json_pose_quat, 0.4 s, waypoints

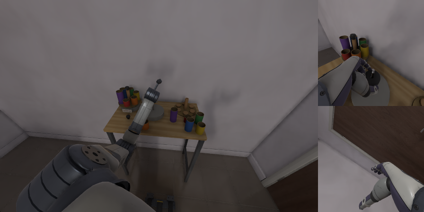R 536 -244 412, 88 47 10, 46 -88 5, 96, tips 15 -12 123, 21 106 124, 4 106 125, -13 107 122, -28 104 102. L 598 530 140, 62 5 -78, 8 -100 0, 32, tips 14 -15 124, 15 -77 125, 6 -45 63, -10 -43 56, -22 -41 51. Head 41 37. Camera 116 57 588, 61 52 -60, 65 -76 0
{"right": {"position": [0.536, -0.244, 0.412], "rotation": [0.162, -0.645, -0.177, -0.725], "gripper": 0.096, "thumb": [0.015, -0.012, 0.123], "index": [0.021, 0.106, 0.124], "middle": [0.004, 0.106, 0.125], "ring": [-0.013, 0.107, 0.122], "little": [-0.028, 0.104, 0.102]}, "left": {"position": [0.598, 0.530, 0.140], "rotation": [0.013, -0.943, -0.039, -0.331], "gripper": 0.032, "thumb": [0.014, -0.015, 0.124], "index": [0.015, -0.077, 0.125], "middle": [0.006, -0.045, 0.063], "ring": [-0.010, -0.043, 0.056], "little": [-0.022, -0.041, 0.051]}, "head": [0.708, 0.644]}

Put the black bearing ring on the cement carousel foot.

{"right": {"rotation": [0.161, -0.645, -0.177, -0.726]}, "left": {"position": [0.598, 0.529, 0.069], "rotation": [0.013, -0.942, -0.039, -0.332], "gripper": 0.016, "thumb": [0.015, -0.034, 0.121], "index": [0.017, -0.060, 0.122], "ring": [-0.011, -0.042, 0.056], "little": [-0.021, -0.041, 0.052]}}
